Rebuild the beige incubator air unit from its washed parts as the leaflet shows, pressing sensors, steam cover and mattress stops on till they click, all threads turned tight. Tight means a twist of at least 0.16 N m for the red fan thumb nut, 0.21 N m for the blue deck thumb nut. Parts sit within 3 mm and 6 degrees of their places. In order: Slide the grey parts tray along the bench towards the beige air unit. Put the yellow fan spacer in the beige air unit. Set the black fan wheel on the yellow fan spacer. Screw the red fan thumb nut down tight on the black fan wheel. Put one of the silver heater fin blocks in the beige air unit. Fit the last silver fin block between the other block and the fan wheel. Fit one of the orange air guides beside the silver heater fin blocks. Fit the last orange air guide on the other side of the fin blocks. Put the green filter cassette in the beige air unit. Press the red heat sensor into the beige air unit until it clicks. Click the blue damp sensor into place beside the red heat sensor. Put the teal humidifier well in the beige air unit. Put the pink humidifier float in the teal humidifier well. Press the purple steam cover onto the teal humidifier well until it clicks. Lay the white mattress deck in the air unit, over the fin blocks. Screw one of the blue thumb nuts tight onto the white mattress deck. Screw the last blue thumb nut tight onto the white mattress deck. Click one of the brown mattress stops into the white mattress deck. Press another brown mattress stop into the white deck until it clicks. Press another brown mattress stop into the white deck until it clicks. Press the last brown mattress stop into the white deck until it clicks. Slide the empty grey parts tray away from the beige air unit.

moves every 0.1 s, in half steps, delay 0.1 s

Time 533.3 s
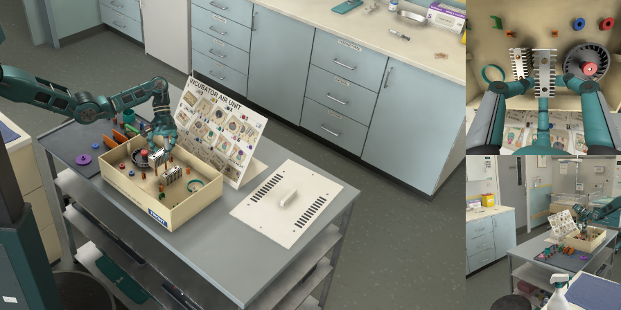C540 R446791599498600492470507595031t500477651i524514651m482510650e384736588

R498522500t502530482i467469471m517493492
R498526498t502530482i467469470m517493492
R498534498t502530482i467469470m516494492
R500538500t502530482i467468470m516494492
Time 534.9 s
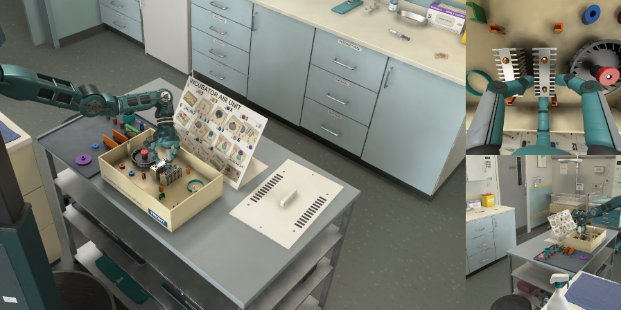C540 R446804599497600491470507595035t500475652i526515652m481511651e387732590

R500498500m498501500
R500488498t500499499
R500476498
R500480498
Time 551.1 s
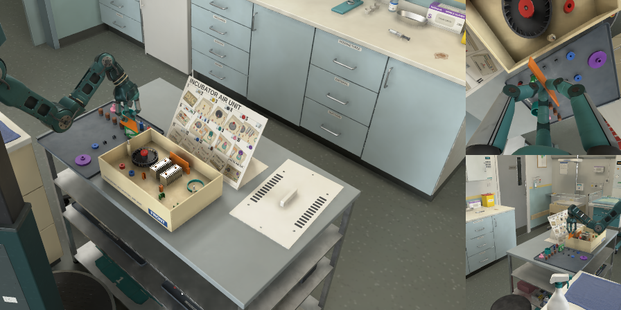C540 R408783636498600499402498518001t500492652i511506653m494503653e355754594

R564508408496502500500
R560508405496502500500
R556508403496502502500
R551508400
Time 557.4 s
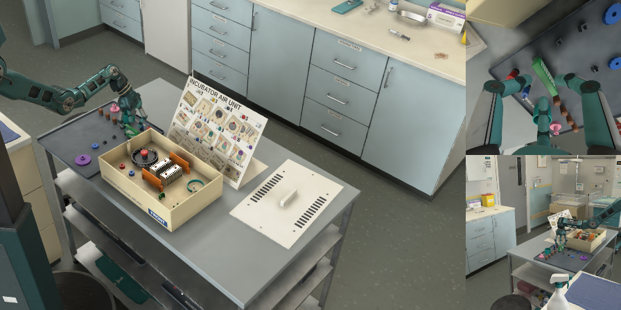C540 R404808662500600500402500518044t500469653i526515653m474515653e355745608

hold
hold
hold
R498516498t500504500i497498500m503498500
R498530498500500498500t500506500i495497500m505497500
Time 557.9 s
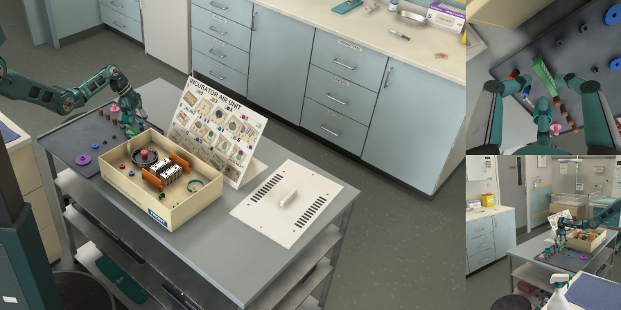C540 R404809662500600500402500518044t500469653i526515653m474515653e355745607

R500530498t500506500
R500516500t500506500i495497500m505497500
R500508500t500506500i495497500m505497500
Rt500506500i495497500m505497500
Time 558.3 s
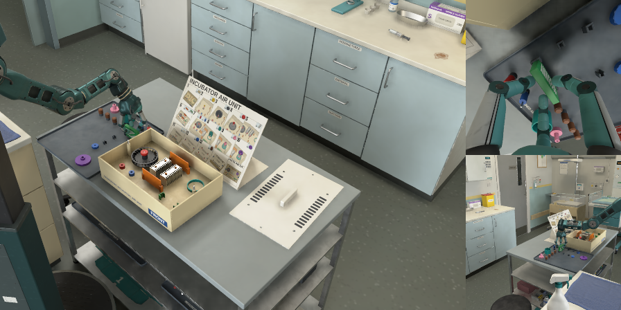C540 R404813661500600500402500518033t500476653i522512653m478512653e355744608

R500500500t500506500i495497500m505497500
Rt500506500i495497500m505497500
Rt500506499i495497499m505497499
Rt500501499i499499499m505497499
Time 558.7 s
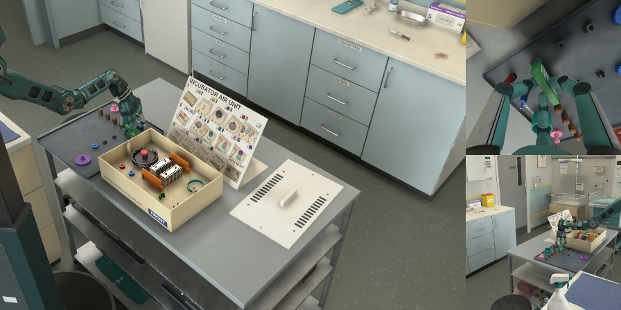C540 R404814661500600500402500518020t500483653i517510653m484509653e355744608

Rm506497500
R500496500m505497500
R500482500m505497500
R500464500t500503499i494496497m505497497
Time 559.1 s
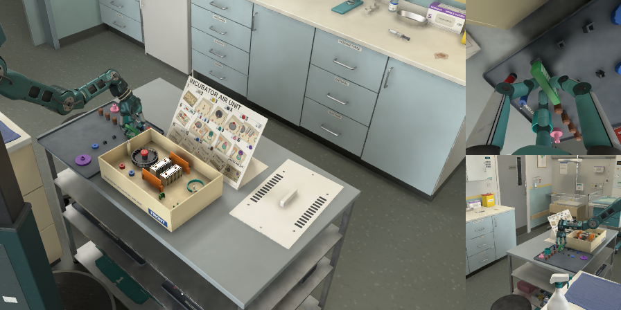C540 R404813661500600500402500518018t500484652i518510654m488507654e354745607

R500448498t500507497i488493495m509495494
R500434498t500511495i483490491m514492490
R500416498
R506402495
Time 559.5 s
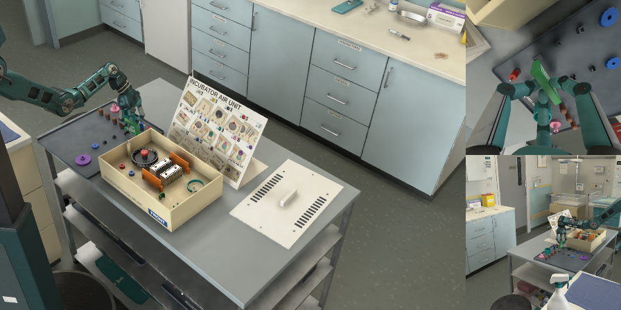C540 R404804661501600500402501518012t500488651i517510653m491505652e354746607

R522402479m511494493
R544416459498500502500
R564448439
R576478425496500502500
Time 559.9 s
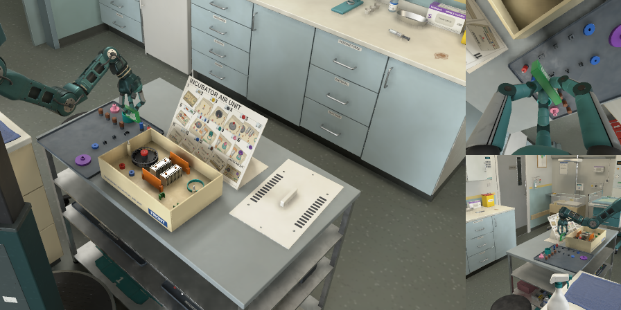C540 R408785657500600500402500518010t500489650i518510653m492505651e357745606

R579498417
R577502415
R571504412498502500500
R566504408498502502500
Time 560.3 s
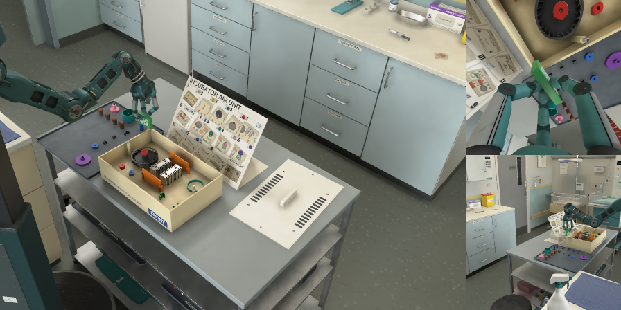C540 R426783639499600499402499518010t500489650i518510653m492505651e366746596

R564502404498500502500
R562502403498500500500
R555502401498502500500
R551502398498502500500
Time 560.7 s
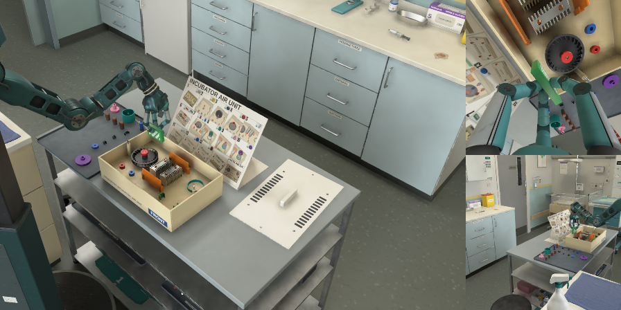C540 R437783621497600498402498519010t500489650i518510653m492505651e371747589

R545502394496500500500
R541502395496500500500
R536502393
R532502390498502502500
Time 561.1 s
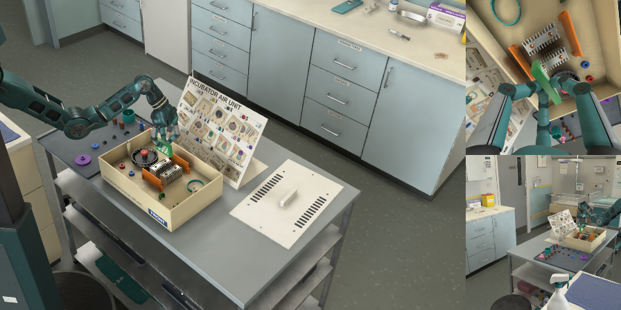C540 R446784600497600496402498520010t500490650i518510653m492505651e375749579

R526502388
R522502389498500502500
R516504388
R512508390498500500500
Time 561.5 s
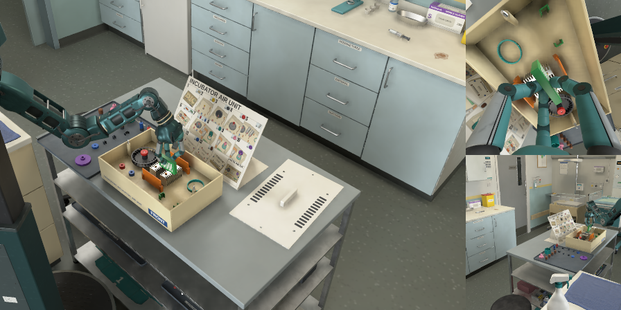C540 R452784578495600495402496520010t500490650i518510653m492505651e378750569

R509528404498502500500
R508548425
R503556455
R500548482498500500500
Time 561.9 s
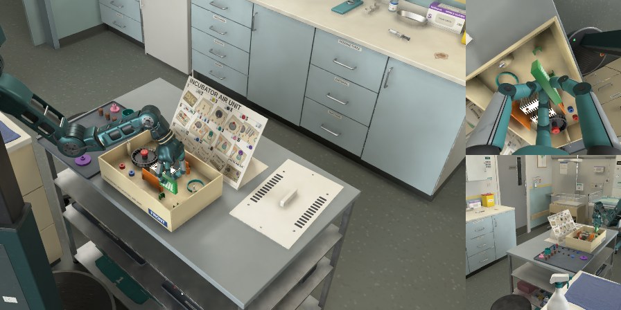C540 R454789558494600494402496521010t500490650i518510653m492505651e378751559

R500528498
hold
hold
hold
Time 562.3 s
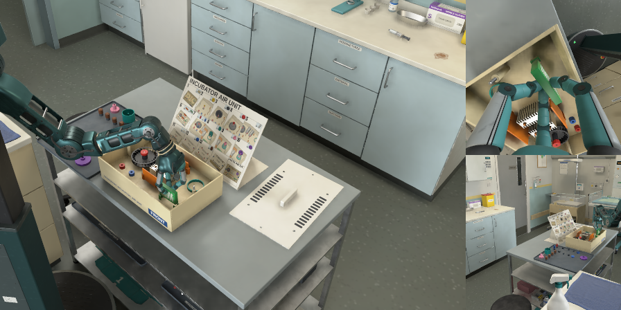C540 R454796555494600494402496521010t500490650i518510653m492505651e376752558

hold
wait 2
R500502502498504500500
R502504502498508498500
R502512502498506498500
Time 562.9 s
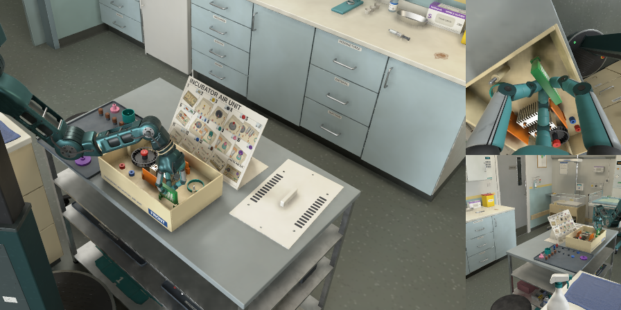C540 R454796555494600493403496522010t500490650i518510653m492505651e376752559

R500520500
R500528500
R500530498
R500520498
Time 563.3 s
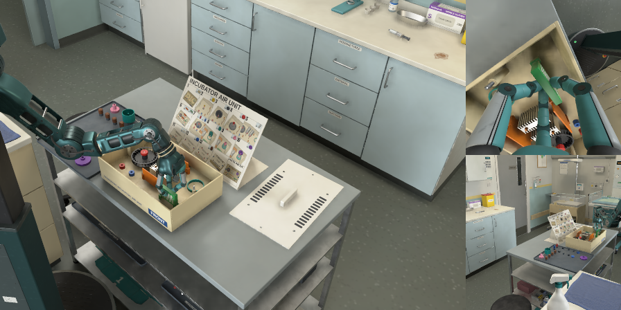C540 R455800556495600492403497524010t500490650i518510653m492505651e376753559

R500508498
hold
R500500500
Rm510494494
Rt500501499i488493494m505497497
R500498500t500492501i497498497m495503500
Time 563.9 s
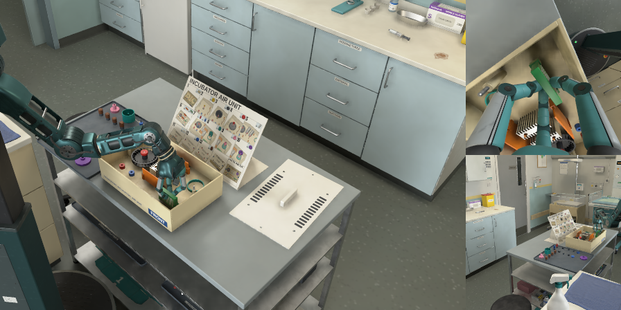C540 R455802555495600492403497524010t500490650i518510653m492505651e375753559

Rt500486502i503502499m488507502
Rt500486502i504502499m486508502
Rt500489502m487507502
R500496500t500497501m494503501
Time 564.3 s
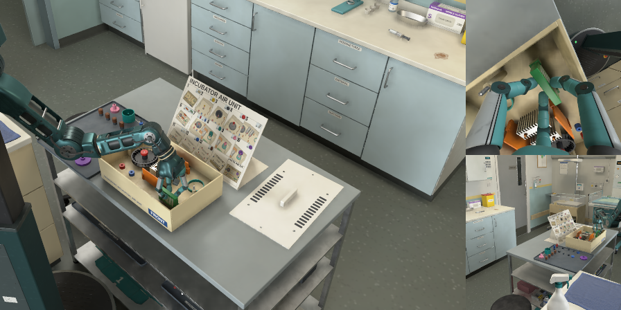C540 R455802555495600492403497524027t500478652i520511652m483510652e375753559

R500482500m499501500
R500466502t500502500
R500454514500498500500
R500454532502492500500
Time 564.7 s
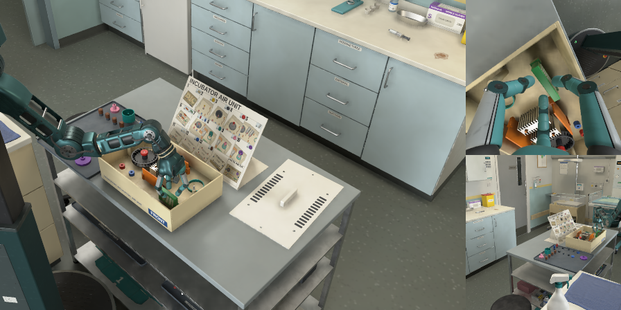C540 R455799555495600492403497525035t500475653i522513652m477513653e376753559

R501470564502486500500
R502490594504480500500
R502500610504476500500
R500502613504474498500
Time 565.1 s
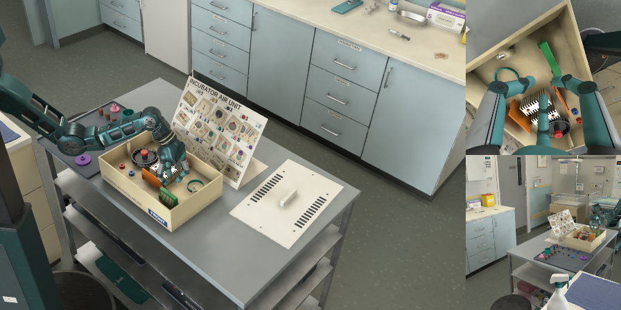C540 R455793567496600494401497516034t500475653i522513652m478513653e377751564

R494500611504474498500
R488500610506474497500
R484500608506476497500
R480500609504476498500
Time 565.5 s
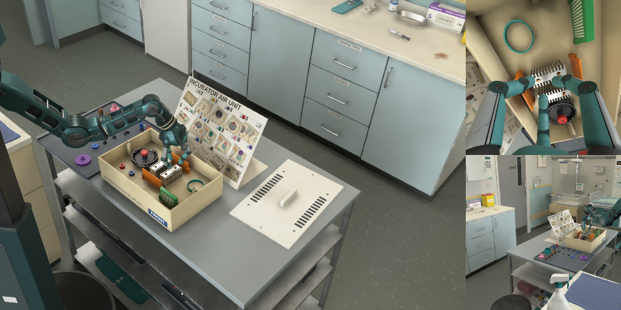C540 R454793593499600496400498495034t500475653i522513652m478513653e376750574

R476500609504476500500
R472502608506476499500
R468502606506476497500
R461500603504476498500
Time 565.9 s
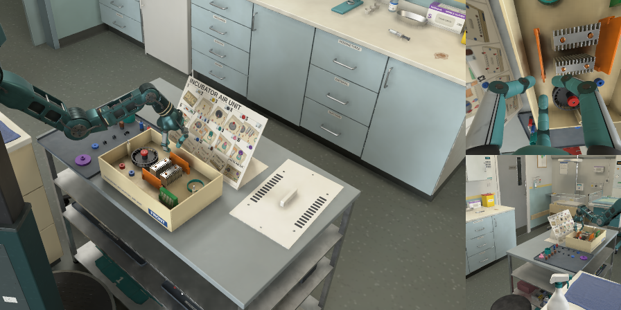C540 R450793613500600498402499480034t500475653i522513652m478513653e375748581

R457500603504476498500
R453500602506476499500
R449502600506476499500
R446502595504476498500
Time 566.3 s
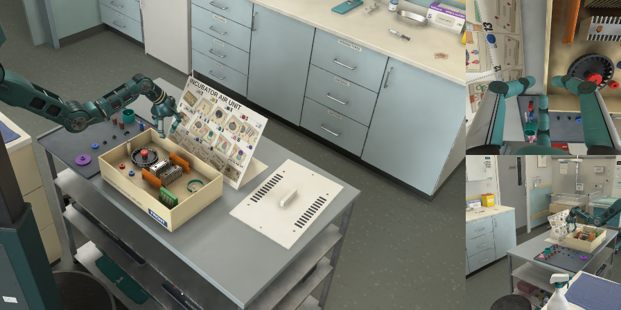C540 R441793634501600501407502464034t500475653i522513652m478513653e372747589

R442502593504478498500
R438502591506478497500
R439516587506478499500
R442534579504480500500
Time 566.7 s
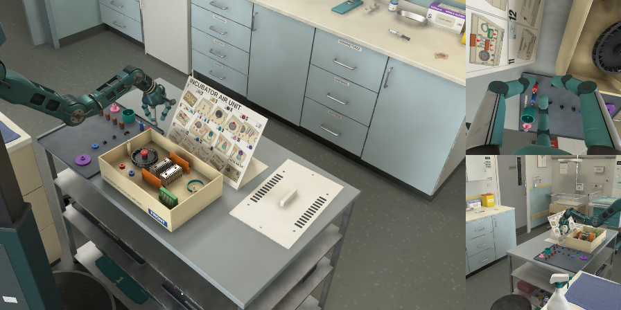C540 R430794654503600504414504449034t500475653i522513652m478513653e367746596

R458558559502484500500
R474574537502490500500
R488568515
R496550504
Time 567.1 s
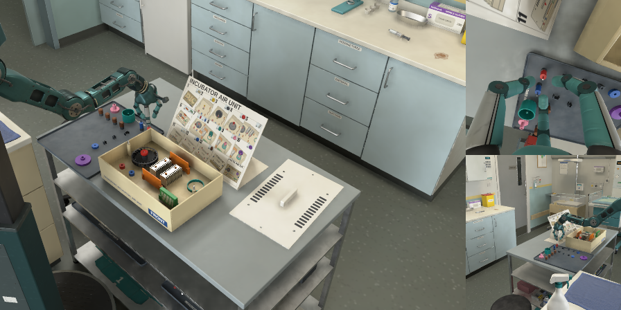C540 R421804666502600506421505440034t500475653i522513652m478513653e363745601

R500526500
R500510498
hold
hold
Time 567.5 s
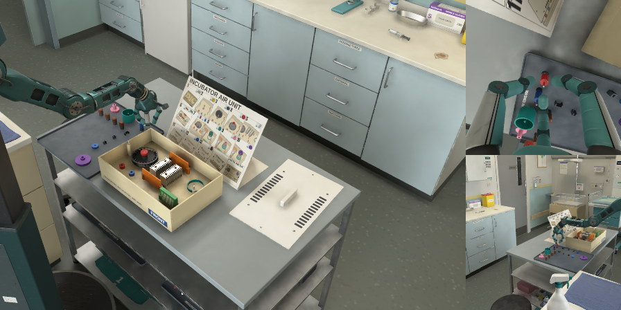C540 R420811667502600506421506439034t500475653i522513652m478513653e364744602

hold
hold
hold
R502522502t500506500i496498500m504497500
R502542502
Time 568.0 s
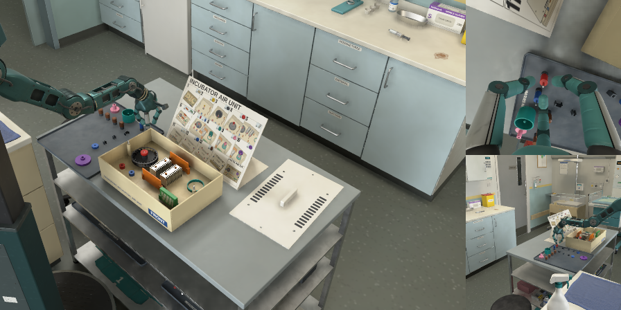C540 R420811667502600507421506439034t500475653i522513652m478513653e364744602

R500540500t500506500m504497500
R500524500t500506500i496498500m505497500
R500510500t500505500i496498500
Rt500506500i496498500m505497500
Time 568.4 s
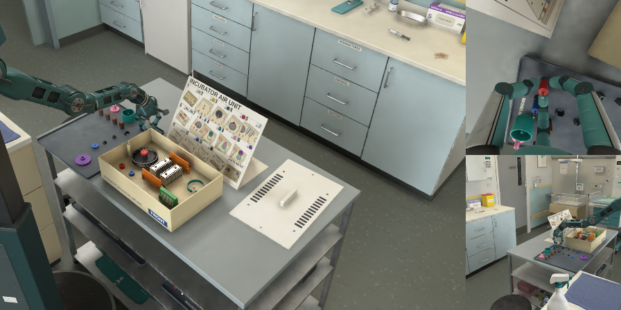C540 R420819667502600506421505439021t500483653i517510652m483510653e365742604

Rt500506500i496498500m505497500
Rt500506500i496498500m505497500
Rt500500499i496498500m501500499
R500498500t500504498i498499499m504497498
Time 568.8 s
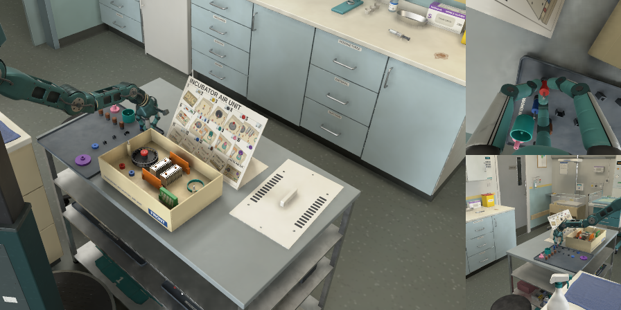C540 R420818667502600507421506439013t500488654i514508653m486508654e365741604

R500484500t500509495i492495495m511494494
R500464500t500512494i489494493m514492492
R500442500500498498500t500511495
R500424498m513492493
